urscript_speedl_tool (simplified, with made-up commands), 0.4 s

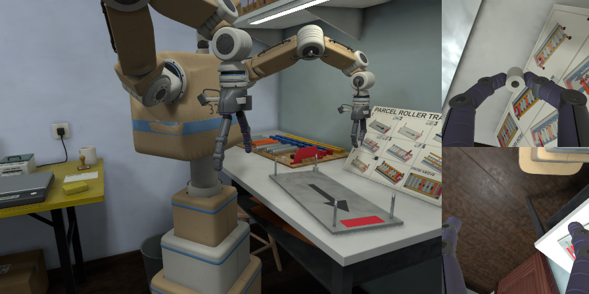R 26 183 650, 0 100 0, 49 0 87, 126, tips 0 -74 146, 0 74 147. L 517 283 1121, 1 100 1, 72 -1 70, 15, tips 0 16 145, 0 -16 146. Base. Camera 428, -1 24 97, 100 3 0

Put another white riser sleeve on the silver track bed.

right: speedl(in_tool([0.000, 0.000, 0.000, 0.00, 0.00, 0.00]), a=5)
right: rq_move(0)
right: set_thumb([0.000, 0.000, 0.000])
right: set_index([0.000, 0.000, 0.000])
left: speedl(in_tool([-0.018, -0.020, 0.000, 0.00, 0.00, 0.00]), a=5)
left: rq_move(255)
left: set_thumb([0.000, 0.000, 0.000])
left: set_index([0.000, 0.000, 0.000])
set_base([0.000, 0.000, 0.000])
